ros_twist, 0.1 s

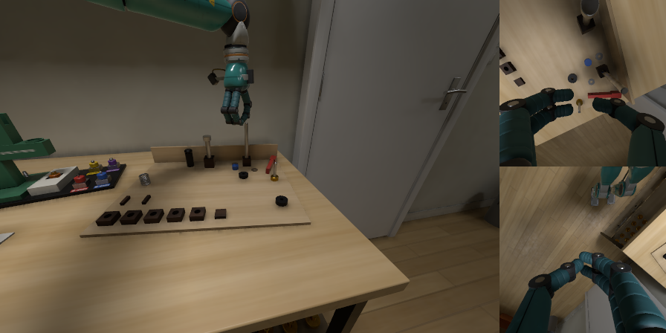R 332 -272 337, 0 1 -100, 0 100 1, 0, tips 0 -7 145, 12 3 146, -12 3 146. L 550 365 168, 4 -2 -100, 97 25 3, 24, tips 0 21 129, 12 -20 130, -12 -20 130. Base. Head 37 26. Camera 181 55 267, 72 54 -44, 60 -80 0

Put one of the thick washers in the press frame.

right_twist: {linear: {x: 0.000, y: 0.000, z: 0.000}, angular: {x: 0.00, y: 0.00, z: 0.00}}
right_gripper: {position: 0.000}
right_thumb: {thumb_x: 0.000, thumb_y: 0.000, thumb_z: 0.000}
right_index: {index_x: 0.000, index_y: 0.000, index_z: 0.000}
right_middle: {middle_x: 0.000, middle_y: 0.000, middle_z: 0.000}
left_twist: {linear: {x: 0.020, y: -0.071, z: -0.215}, angular: {x: 0.18, y: 0.13, z: -0.32}}
left_gripper: {position: 0.024}
left_thumb: {thumb_x: 0.000, thumb_y: 0.000, thumb_z: 0.000}
left_index: {index_x: 0.000, index_y: 0.000, index_z: 0.000}
left_middle: {middle_x: 0.000, middle_y: 0.000, middle_z: 0.000}
cmd_vel: {linear: {x: 0.000, y: 0.000}, angular: {z: 0.00}}
head: {pan: 0.00, tilt: 0.00}
